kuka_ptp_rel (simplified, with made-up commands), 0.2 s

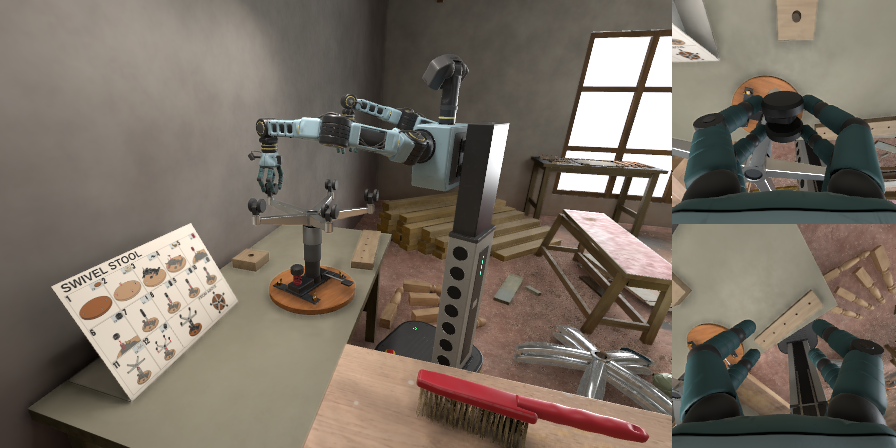R joints 104 2 -81 54 -84 105 -24, 535 3 470, 0 0 -100, -22 -98 0, 58, tips 19 -37 131, 19 37 131, -19 37 131, -19 -36 131. L joints 119 64 -123 69 -76 89 -67, 507 491 371, -1 -1 -100, 37 -93 0, 36, tips 20 24 130, 19 -28 131, -19 -25 131, -19 25 130. Torso joints 732. Base. Camera -490 1272 670, 61 -72 -34, -75 -66 2

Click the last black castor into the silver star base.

R: PTP_REL {A1 0.03, A2 -0.13, A3 -0.01, A4 -0.12, A5 -0.01, A6 0.02, A7 0.01}
R: GRIP(57.3)
L: PTP_REL {A1 -1.44, A2 -0.21, A3 -0.02, A4 -0.68, A5 0.14, A6 -1.29, A7 -0.50}
L: GRIP(21.0)
